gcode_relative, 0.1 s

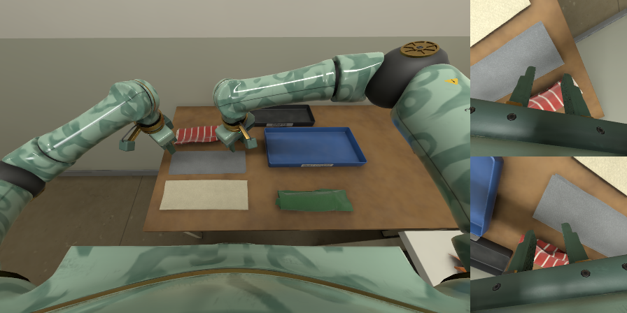R 460 -7 113, 12 -7 -99, -66 74 -14, 37. L 451 230 113, 11 6 -99, 66 74 12, 38. Base. Head 0 58. Camera 140 0 546, 53 0 -85, 0 -100 0

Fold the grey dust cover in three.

T1 G91 G1 X-0.9 Y0.3 Z-2.8 A0.8 B0.5 C-3.9 S40.4
T2 G91 G1 X0.3 Y-0.8 Z-2.7 A-0.4 B0.4 C4.0 S38.1
